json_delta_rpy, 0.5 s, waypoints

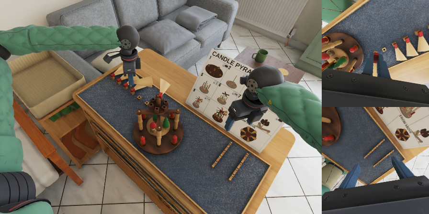R 716 -142 988, 0 0 -100, 84 -55 0, 80. L 652 330 946, -6 -1 -100, 71 70 -5, 11. Camera 245 -160 1566, 48 38 -79, 63 -77 2

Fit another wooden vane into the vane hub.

{"right": {"position": {"x": 0.0, "y": 0.1, "z": 0.1}, "rotation": {"roll": 0.0, "pitch": 0.3, "yaw": 0.4}}, "left": {"position": {"x": -63.2, "y": -48.8, "z": 85.8}, "rotation": {"roll": -2.7, "pitch": -1.9, "yaw": -45.6}, "grip": 0.00}}
